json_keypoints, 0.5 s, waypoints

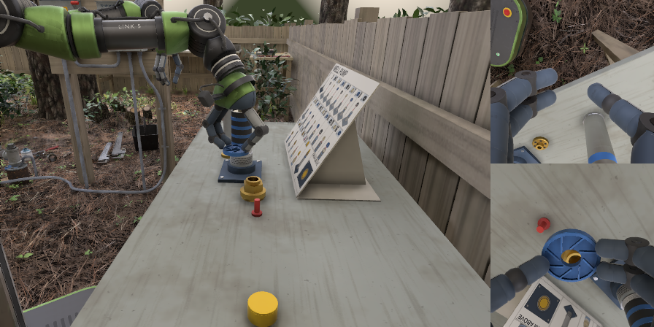R 394 -388 135, 0 -1 -100, -30 95 -1, 39, tips 0 -28 129, 12 28 131, -12 28 130. L 521 221 192, 0 0 -100, 94 34 0, 29, tips 0 24 145, 12 -23 147, -12 -23 146. Base. Camera 34 -935 365, 54 76 -37, 82 -57 1
{"right": {"points": [394.0, -386.8, 254.7, 403.2, -416.5, 135.0, 385.1, -359.9, 134.4], "thumb": [0.0, -28.5, 129.1], "index": [11.5, 27.6, 130.6], "middle": [-11.5, 28.4, 130.3]}, "left": {"points": [521.4, 220.9, 312.4, 544.3, 229.2, 192.3, 498.3, 212.3, 192.4], "thumb": [0.0, 23.5, 145.0], "index": [11.5, -22.5, 146.7], "middle": [-11.5, -22.6, 146.4]}, "base": [0.0, 0.0, 0.000]}

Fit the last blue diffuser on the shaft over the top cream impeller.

{"right": {"points": [483.9, -275.1, 325.3, 490.9, -296.6, 205.3, 477.3, -254.2, 205.2], "thumb": [0.0, -22.0, 126.7], "index": [11.5, 21.8, 128.6], "middle": [-11.5, 23.1, 128.4]}, "left": {"points": [521.4, 220.9, 312.4, 544.4, 229.1, 192.4, 498.2, 212.1, 192.4], "thumb": [0.0, 24.5, 145.0], "index": [11.5, -23.0, 146.8], "middle": [-11.5, -23.2, 146.4]}, "base": [-0.1, 0.2, 0.000]}
